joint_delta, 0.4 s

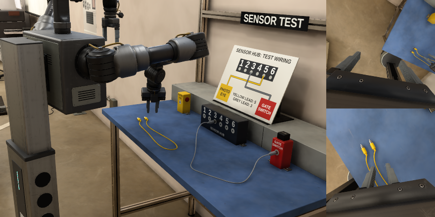R joints 99 15 -109 115 -56 -12 -52, 475 -31 943, 17 28 -94, 85 -52 0, 30. L joints 147 33 -140 89 -81 45 129, 513 387 1234, 0 0 -100, 0 -100 0, 110. Torso joints 758. Base. Camera -560 -1304 1478, 62 72 -31, 76 -65 2

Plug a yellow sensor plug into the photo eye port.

R490434504464525534393500 B500500500
